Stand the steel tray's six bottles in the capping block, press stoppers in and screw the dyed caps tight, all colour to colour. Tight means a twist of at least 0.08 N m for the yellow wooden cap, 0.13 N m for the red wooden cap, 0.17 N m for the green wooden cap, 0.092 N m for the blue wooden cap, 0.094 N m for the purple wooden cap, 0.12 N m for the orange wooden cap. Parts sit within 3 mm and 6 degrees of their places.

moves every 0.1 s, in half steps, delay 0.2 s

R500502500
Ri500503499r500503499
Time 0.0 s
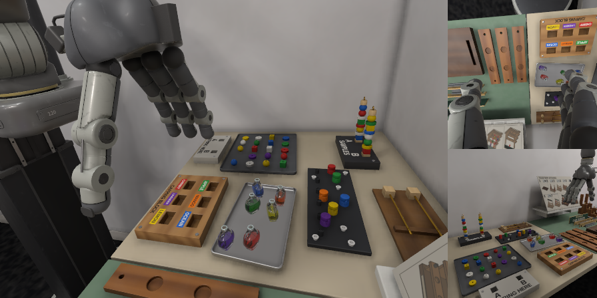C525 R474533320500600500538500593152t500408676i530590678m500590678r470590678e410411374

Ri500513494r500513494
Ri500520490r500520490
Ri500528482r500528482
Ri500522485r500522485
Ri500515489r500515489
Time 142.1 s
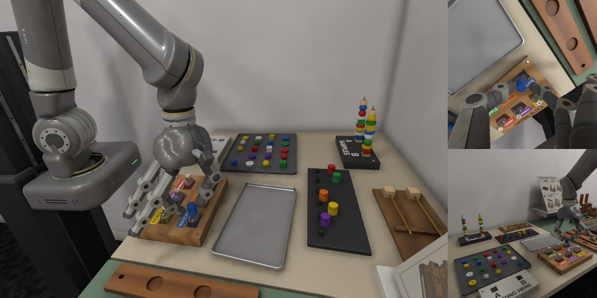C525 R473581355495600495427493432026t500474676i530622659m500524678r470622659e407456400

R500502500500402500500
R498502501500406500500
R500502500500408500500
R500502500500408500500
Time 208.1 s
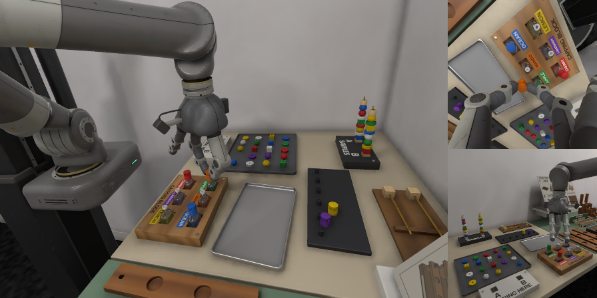C525 R481570371497600505432494573013t500480675i530625657m500517678r470626656e392488330

R493502500
hold
hold
hold
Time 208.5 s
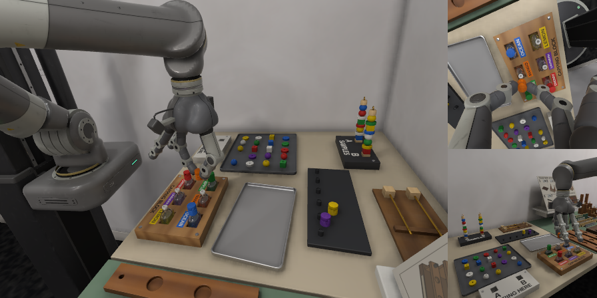C525 R477570372495600504422494563013t500480675i530625657m500517678r470626656e391489330

R500510500500492500500t500512495i500502498m500481492r500502498
R500520500500484500500
R502532499500476500500i500502498
R502538499502472499500i500502498r500502498
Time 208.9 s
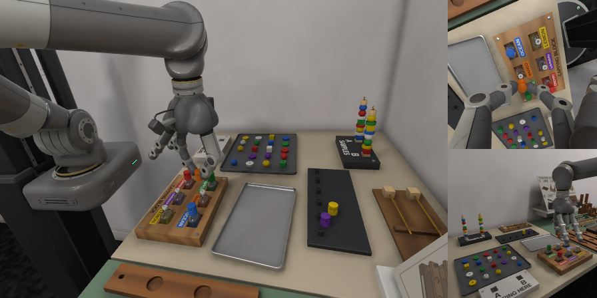C525 R477571372494600504420493559013t500480675i530625656m500517678r470627655e392489329

R500534500502480499500
R500526500500492500500
R501522502
R500520500
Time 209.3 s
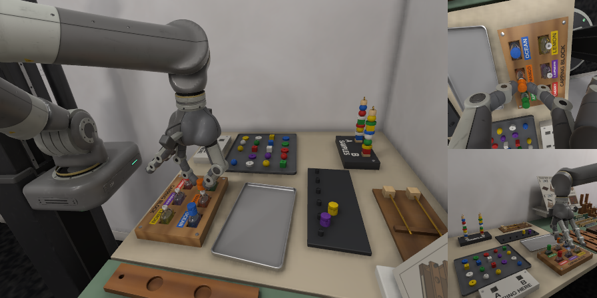C525 R477578371494600504411493546013t500480675i530626656m500517678r470629653e394492327

hold
hold
R500504500
hold
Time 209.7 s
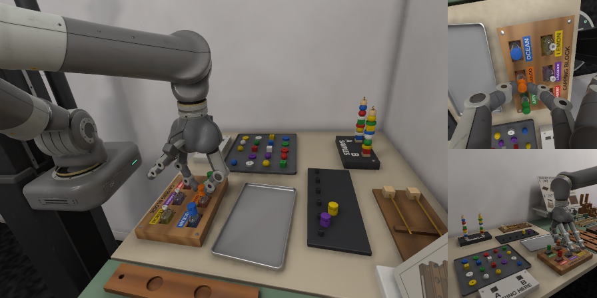C525 R477581371494600503411493546013t500480675i530626656m500517678r470629653e395493326

R500502500500502500500
R500502500500512500500
R500504500500530500500
R500504500500556500500e489500499
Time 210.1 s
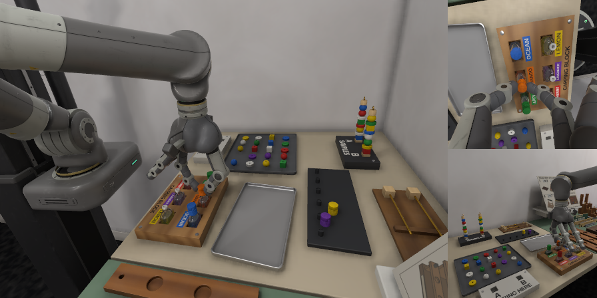C525 R477581371494600503412493547013t500480675i530626656m500517678r470629653e395493327

R500504500500580500500
R499504498500592500500e479464526
R499504498500596500500
R498504501500596500500
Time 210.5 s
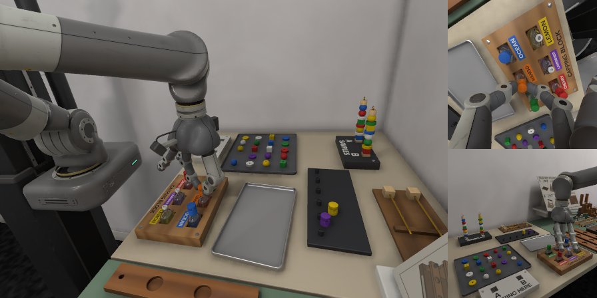C525 R477581371496600506444493583013t500480675i530626656m500517678r470629653e392489329

R499504498502596499500
R500504500502596499500
R498504501500596500500
R498504501500596500500
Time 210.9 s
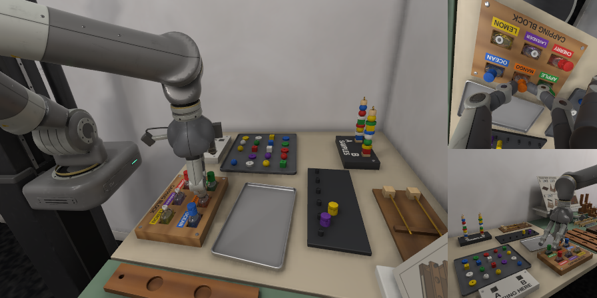C525 R477581371501600507515493599013t500480675i530626656m500517678r470629653e388483334

R498504501500598500500e487470535
R500504500502598499500
R500504500502596499500
R500504500500596500500
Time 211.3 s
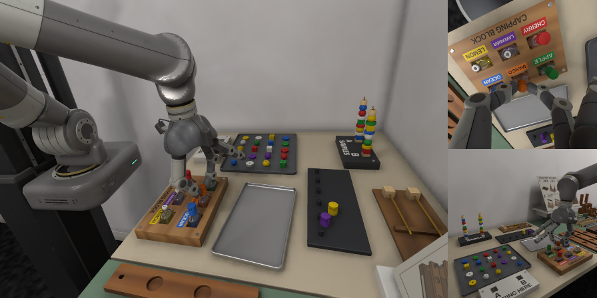C525 R477581372506600504578493563013t500480675i530626656m500517678r470629653e385476342

R501504502501598502500
R501504502500600500500
R500504500500604500500
R501504502502606499500e514464570
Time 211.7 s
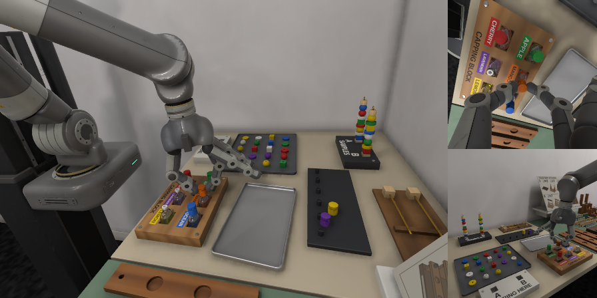C525 R477581372507600500599493492013t500480675i530626656m500517678r470629653e387467356

R501504502502606499500
R500504500500606500500
R501504502500606500500
R501504502500606500500e525482566
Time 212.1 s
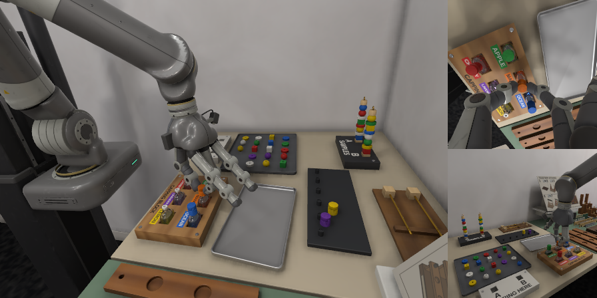C525 R477581372505600495563493423013t500480675i530626656m500517678r470629653e392459373

R502504499500606500500
R502504499500606500500e522496529
R503504500500604500500
R502504499500602500500
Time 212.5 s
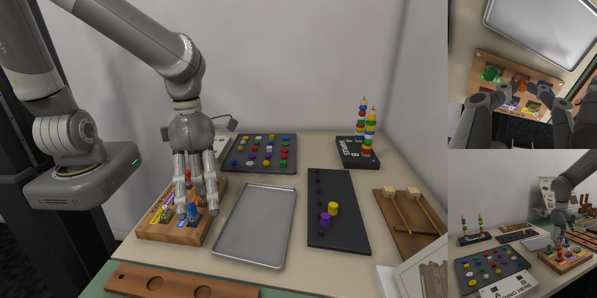C525 R477581372499600493487493401013t500480675i530626656m500517678r470629653e398457384

R502504499500598500500e511500501
R502504499500590500500
R502504499500570500500
R501504502500544500500
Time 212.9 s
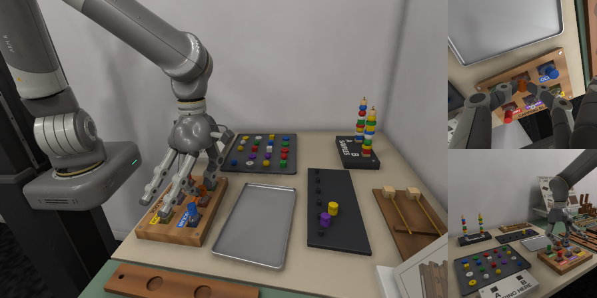C525 R477581372495600496422493438013t500480675i530626656m500517678r470629653e401457384

R500504500500522500500
hold
hold
R500502500t500510496m500483493
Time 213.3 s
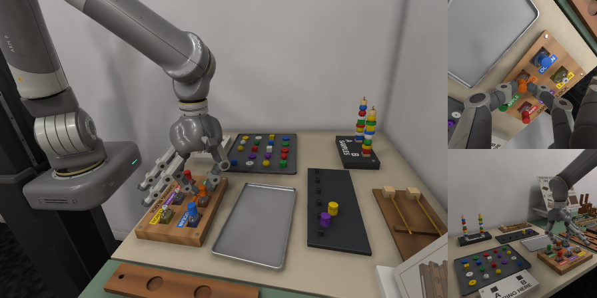C525 R477581372494600498407493464013t500480675i530626656m500517678r470629653e401457384

Rt500504499i500501499m500493498
R500500500t500499500i500501500m500501500
R500500500500498500500t500498500m500502500
R500502500500488500500t500497500m500503500
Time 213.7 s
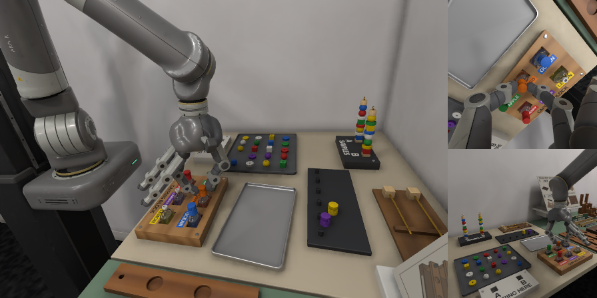C525 R477581372494600498407493464014t500480675i530626656m500517678r470629653e401457384

R500502500500472500500t500496500i500500501m500503500
R500502500500446500500i500501500m500503500e491500502
R500502500500424500500t500498500i500499501m500503500r500499501
R500502500500408500500t500499500r500497503e486496505
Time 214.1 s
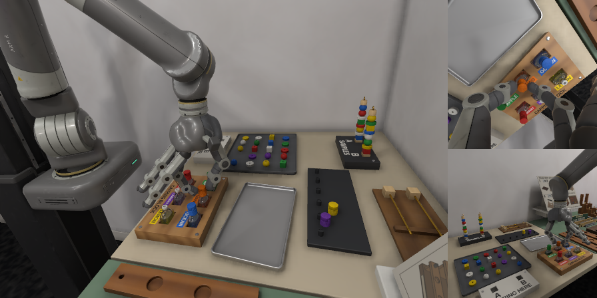C525 R477581372494600497414493449021t500476676i530626655m500521678r470629653e400457384

R501502502500398500500t500499500m500502500r500497503
R500504500500396500500r500497503e482496506
R500504500500396500500e479498499
R497502500500398500500e475502481
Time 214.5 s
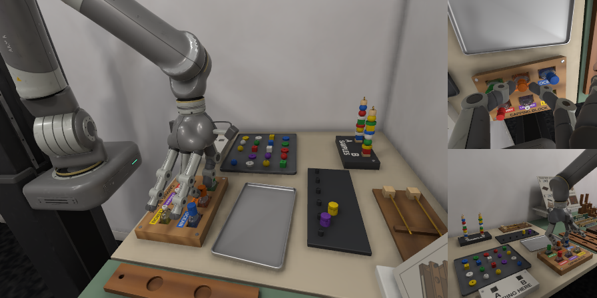C525 R477581372498600494469493405025t500475676i530625657m500523678r470626655e398456385

R500502500500398500500
R499502498500396500500e469516436
R502504499500396500500
R502502499502396499500
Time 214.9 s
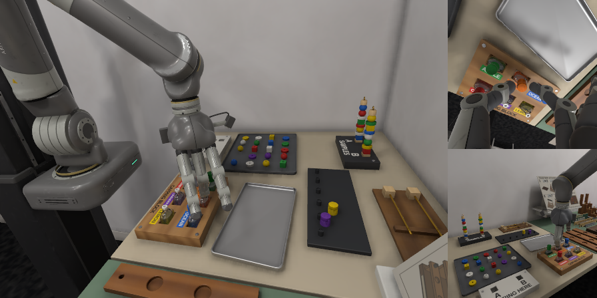C525 R477581372503600494546493412026t500474676i530625657m500524678r470625657e392458376

R500502500500396500500
R499504498500396500500
R500504500500398500500
R502504499500400500500
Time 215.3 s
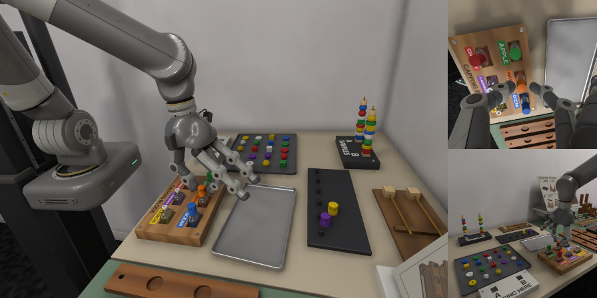C525 R477581372507600498596492472026t500474676i530625657m500524678r470625657e387466357

R500504500498400501500
R500506500498402501500
R501506502500402500500e504542446
R500504500500406500500
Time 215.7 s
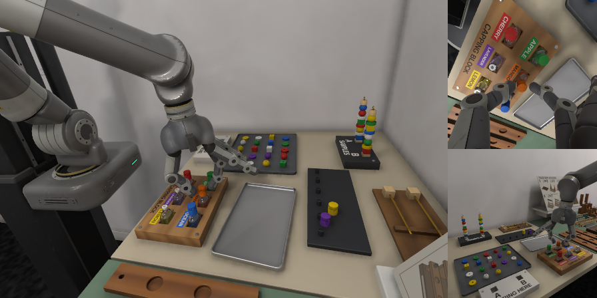C525 R477581372506600503588493547026t500474676i530625657m500524678r470625657e386475344

R502504499500412500500
R501504502500432500500
R500504500500456500500
R500504500498478501500
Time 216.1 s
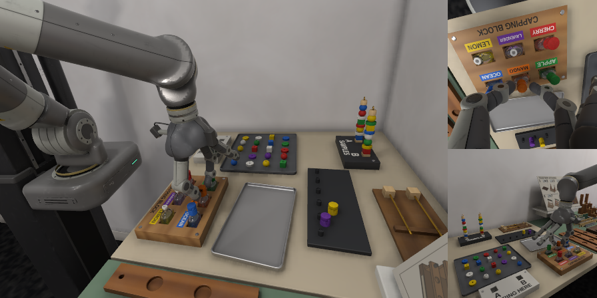C525 R477582372503600507538492592026t500474676i530625657m500524678r470625657e387482335

hold
hold
hold
Rt500504500m500494500
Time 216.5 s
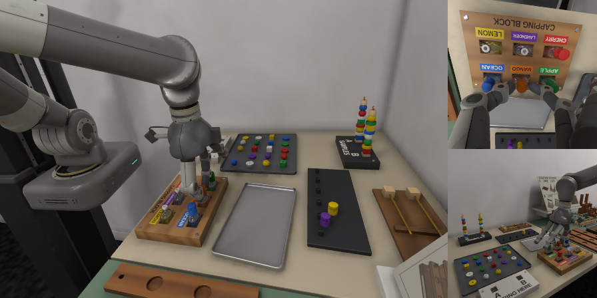C525 R477582372501600507524493597026t500474676i530625657m500524678r470625657e388482335

hold
R499502498t500504500
Rt500504500m500494499
Rt500504500m500494499
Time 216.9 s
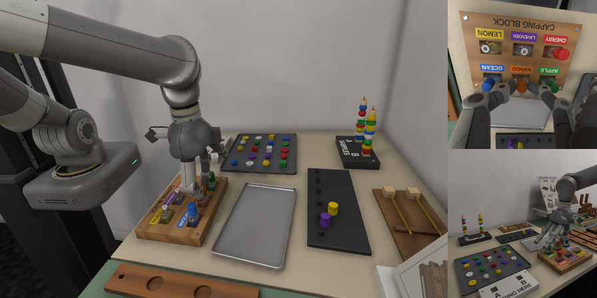C525 R477582372501600507524493597018t500477676i530625657m500519678r470625657e388482335

Rt500503499i500499501m500494498r500499501
Rt500514494i500494505m500478490r500496503
Rt500524489i500493506m500463480r500493506
Rt500528486i500493506m500458475r500492507
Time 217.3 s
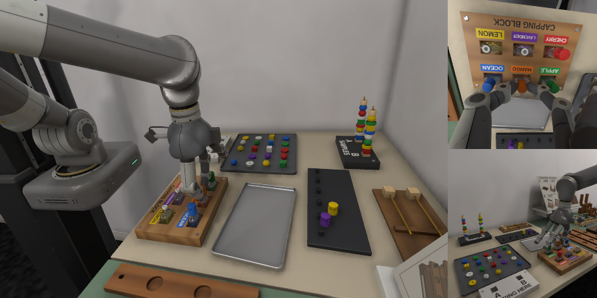C525 R477582371501600507524493597015t500479676i530624658m500517678r470624658e388482335

Ri500492506r500492506
Rt500528486i500492506r500492506
Ri500492506m500458475r500492506
Ri500492505r500492505
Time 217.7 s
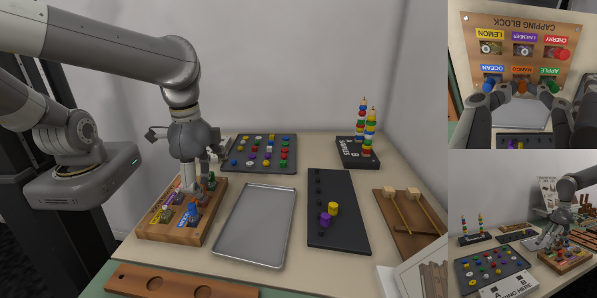C525 R477582371501600507524493597012t500480675i530614665m500516677r470614666e388482335

Ri500513489r500512491
Ri500514489r500511492
Ri500515488r500513490
Ri500507494r500508493
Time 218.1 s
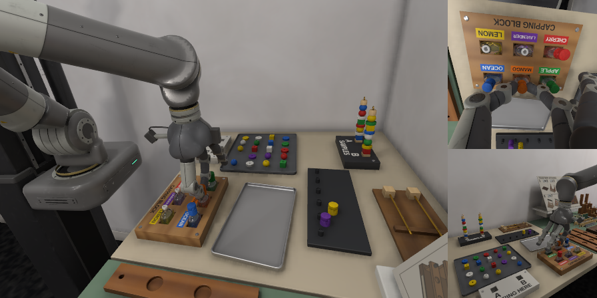C525 R477582371501600507524493597012t500481675i530619662m500516677r470618663e388482335

hold
hold
hold
hold
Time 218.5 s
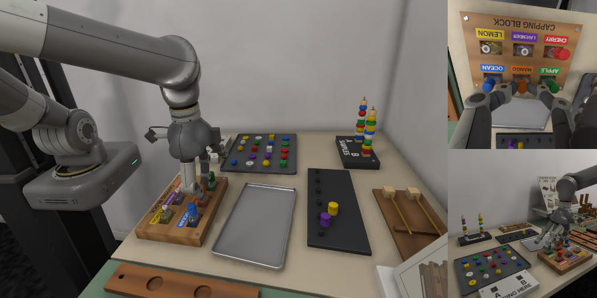C525 R477582371501600507524493597012t500481675i530626656m500516677r470626656e388482335

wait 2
R500502500500516500500
R500502500500534500500
R498502501499560498500e488484517
R498502501500582500500
R500504500502590499500
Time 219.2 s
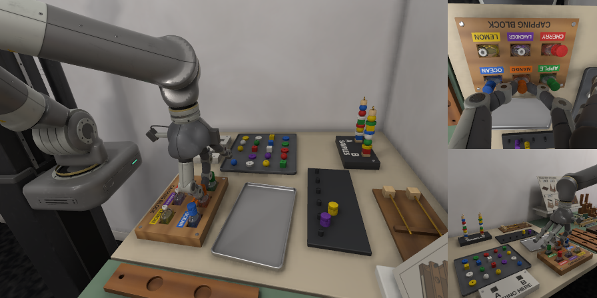C525 R477582371503600506542493591012t500481675i530626656m500516677r470626656e387480337

R500504500500594500500
R498504501500596500500
R500504500500598500500
R497504500502600499500
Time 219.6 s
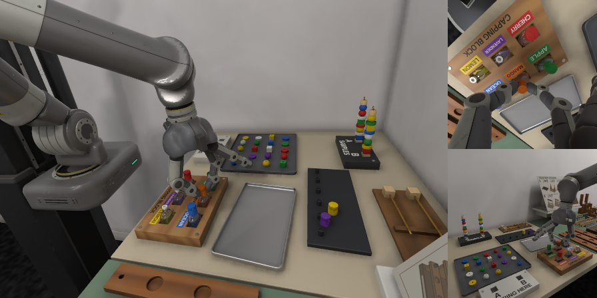C525 R477582372506600503590493543012t500481675i530626656m500516677r470626656e386472347

R498504501502602499500
R498504501500602500500e515464569
R500504503501602502500
R500506503501604502500
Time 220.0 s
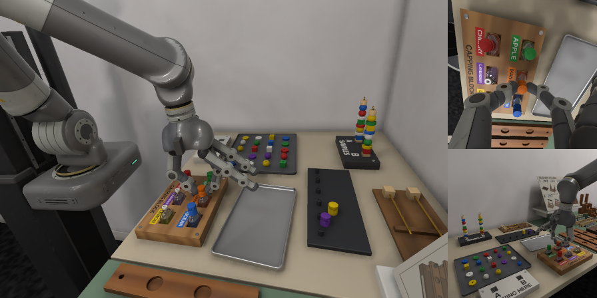C525 R477582371507600498594492467012t500481675i530626656m500516677r470626656e389463362

R501506502500604500500
R501506502500602500500
R501506502500602500500e524488555
R501506502500602500500
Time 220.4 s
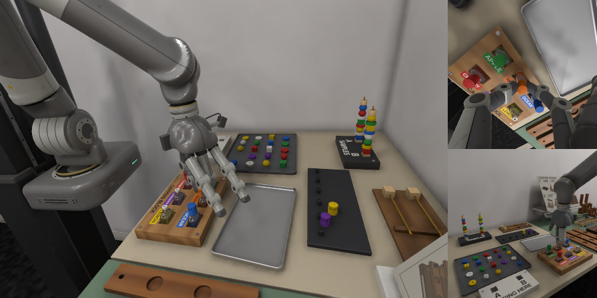C525 R477583372503600494543493410012t500481675i530626656m500516677r470626656e395457379

R501506502502604499500e519498518
R501506502502598499500
R503506500501590502500
R503508500501580502500
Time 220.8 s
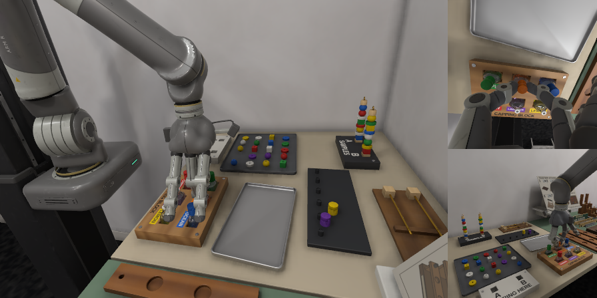C525 R477583372499600493466493406012t500481675i530626656m500516677r470626656e399457384

R503508500500570500500
R500506500500562500500e505502496
R502506499500558500500
R502506499503554500500
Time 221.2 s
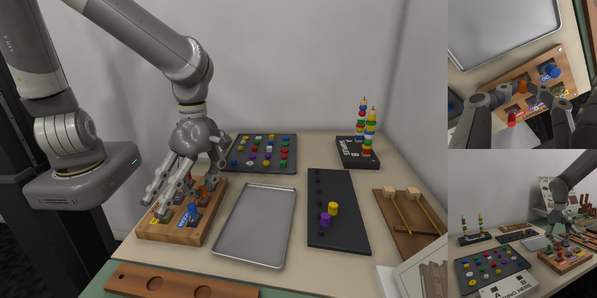C525 R477583372495600495419493441012t500481674i530626656m500516677r470626656e402457383

R502508499503550500500
R502508499500548500500
R502506499500546500500
R502506499500540500500
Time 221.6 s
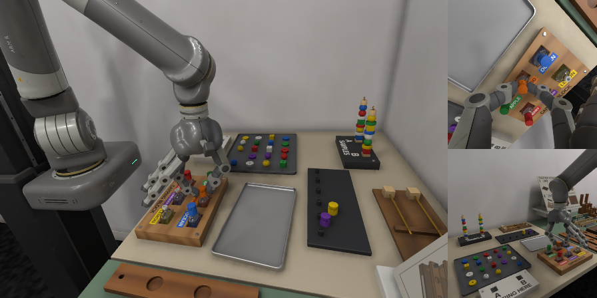C525 R477583372494600499403494478012t500481674i530626656m500516677r470626656e403457384

R502508499500534500500
R500506500500520500500
R501506502
R501506502501492502500
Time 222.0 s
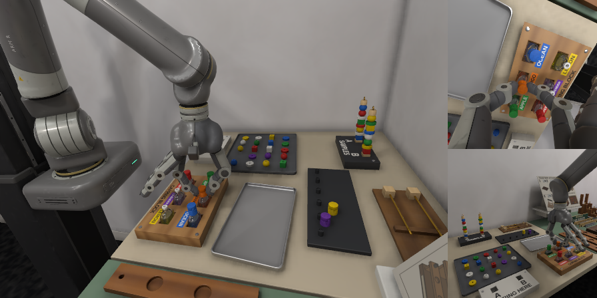C525 R477583371494600500400494506012t500481674i530626656m500516677r470626656e403457385

R501504502501474502500e495502494
R501502502500464500500
R501502502500464500500
R501502502500474500500
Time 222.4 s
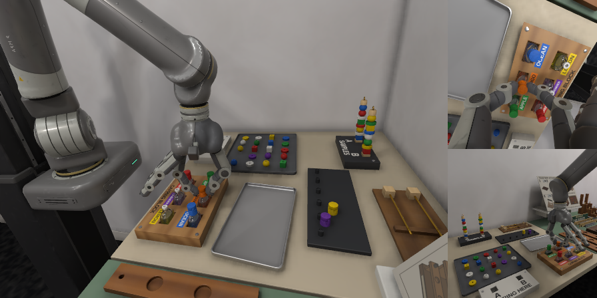C525 R477583372493600500400493495012t500481674i530626656m500516677r470626656e403457384

hold
hold
Rt500525488m500461478
Rt500511495m500481492
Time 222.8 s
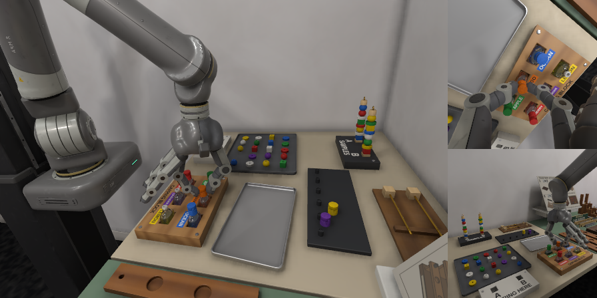C525 R477583372493600498402493480012t500481674i530626656m500516677r470626656e402457384

R500500500t500499500m500500501
Rt500498500m500501500
R500500500t500497500m500503500
R502498499t500497500m500503499
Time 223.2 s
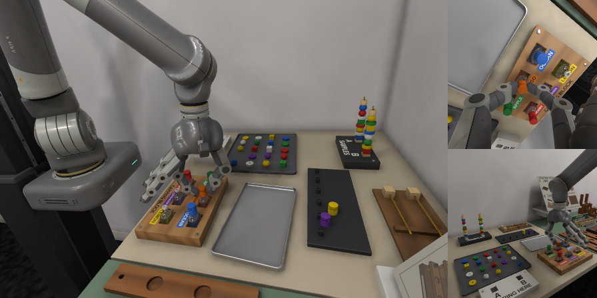C525 R477582372493600498402493480015t500479675i530626656m500518678r470626656e402457384

R502492499502498499500
R503484500502494499500t500498500m500503500
R512472496500482500500i500500501m500503500r500499501
R527466489498464501500m500503500
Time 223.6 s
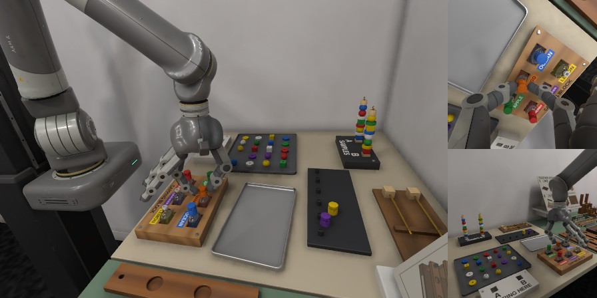C525 R478581372494600499402494479021t500476675i530626656m500521678r470626656e401457386

R545480483500442500500t500499501e513510457
R558496481500422500500t500498501e525520428
R567506476500410500500e535528420
R572508475500404500500e540534424
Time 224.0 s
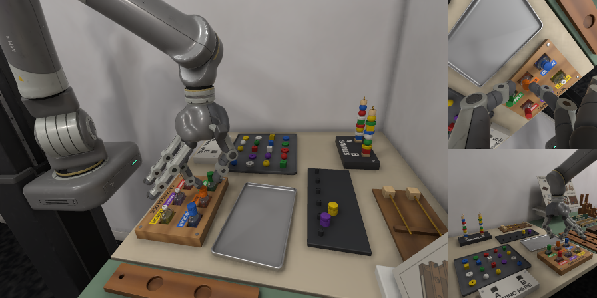C525 R485575369495600497416494447025t500475675i530624657m500524678r470625657e404459378

R573510474499400498500e539538430
R573510474499400498500e539540435
R573510474499400498500e539542442
R573510474499402498500e538544448
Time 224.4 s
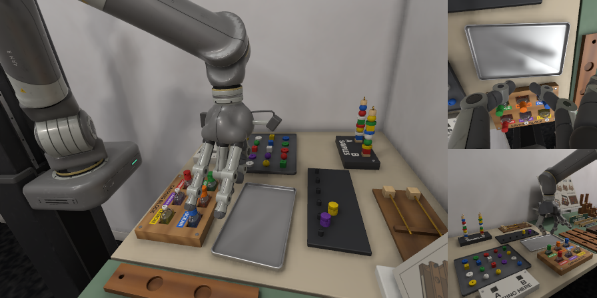C525 R501576363498600494474493404026t500474676i530624658m500524678r470625657e414468361

R569508475499406498500e538544454
R567508476499408498500e537544459
R566508477500410497500e538546464
R565508476500412500500e537546469
